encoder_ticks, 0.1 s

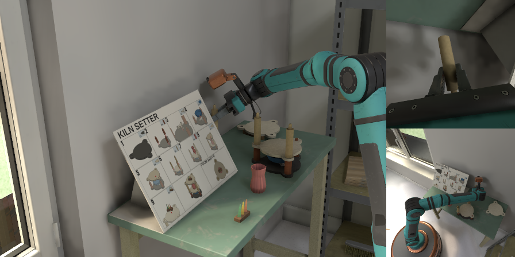R joints 0 19 92 62 63 -98, 890 173 143, 28 79 -55, -94 34 1, 23. Camera -683 848 789, 87 -33 -37, -37 -93 -3
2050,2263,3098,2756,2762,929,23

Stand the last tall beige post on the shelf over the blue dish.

2066,2215,3101,2747,2744,992,0
